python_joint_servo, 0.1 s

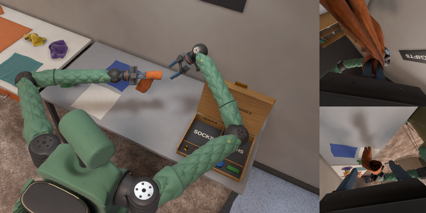R joints 87 34 -71 83 -54 88 -63, 829 -49 1156, -33 63 -71, -89 -46 0, 90. L joints 81 56 -85 119 -72 1 -71, 771 64 1123, 46 -89 -1, 61 31 73, 7. Torso joints 623. Base. Camera -274 -430 2258, 59 23 -78, 41 -91 4
right.servo_j([1.526, 0.588, -1.231, 1.453, -0.934, 1.540, -1.105])
right.gripper.move(0.090)
left.servo_j([1.422, 0.982, -1.475, 2.073, -1.253, 0.018, -1.232])
left.gripper.move(0.007)
torso.move(0.623)
base.move(0.000, 0.000, 0.000)

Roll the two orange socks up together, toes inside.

left.servo_j([1.474, 0.982, -1.539, 2.073, -1.385, -0.014, -1.414])
left.gripper.move(0.005)
